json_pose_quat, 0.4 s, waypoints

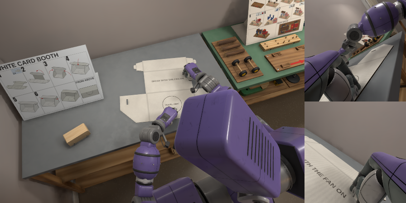R 693 -193 12, 49 8 -87, 87 0 49, 0, tips 21 44 80, 17 47 124, 6 43 74, -10 40 66. L 471 -24 12, 27 -46 -85, -42 73 -53, 0, tips 21 -44 80, 17 -48 124, 6 -43 75, -10 -40 66. Base. Camera 97 249 960, 46 -18 -87, -40 -92 -1
{"right": {"position": [0.693, -0.193, 0.012], "rotation": [0.152, 0.675, 0.692, 0.205], "gripper": 0.000, "thumb": [0.021, 0.044, 0.080], "index": [0.017, 0.047, 0.124], "middle": [0.006, 0.043, 0.074], "ring": [-0.010, 0.040, 0.066]}, "left": {"position": [0.471, -0.024, 0.012], "rotation": [0.074, -0.249, 0.928, -0.268], "gripper": 0.000, "thumb": [0.021, -0.044, 0.080], "index": [0.017, -0.048, 0.124], "middle": [0.006, -0.043, 0.075], "ring": [-0.010, -0.040, 0.066]}, "base": [0.000, 0.000, 0.000]}

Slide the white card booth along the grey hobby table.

{"right": {"position": [0.673, -0.162, 0.009], "rotation": [0.133, 0.619, 0.744, 0.215], "index": [0.017, 0.045, 0.124]}, "left": {"position": [0.428, -0.030, 0.009], "rotation": [0.071, -0.248, 0.929, -0.266], "thumb": [0.021, -0.045, 0.080], "index": [0.016, -0.049, 0.125], "middle": [0.006, -0.044, 0.075]}}
